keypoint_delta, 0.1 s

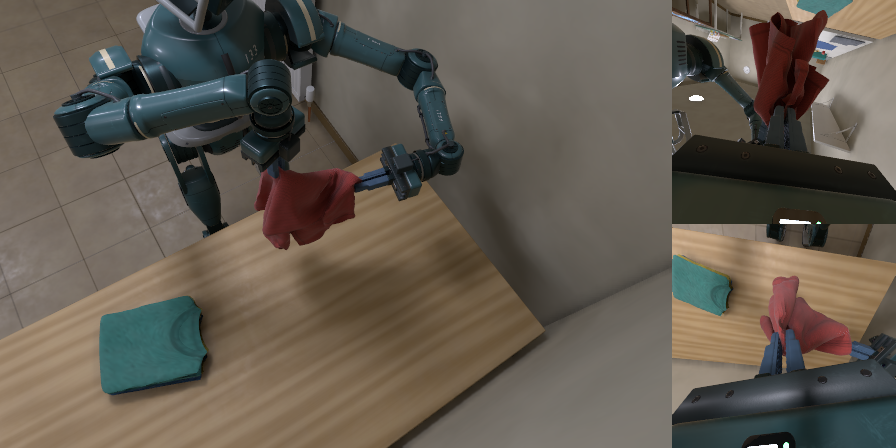R -51 719 457, 1 100 -1, 61 0 80, 7. L 116 825 493, -94 7 -33, 33 1 -94, 4. Base. Camera 2010, 7 90 43, 100 -8 0

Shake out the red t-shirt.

R499506497492500500500500505 L505471517503502496505502487 B500500500
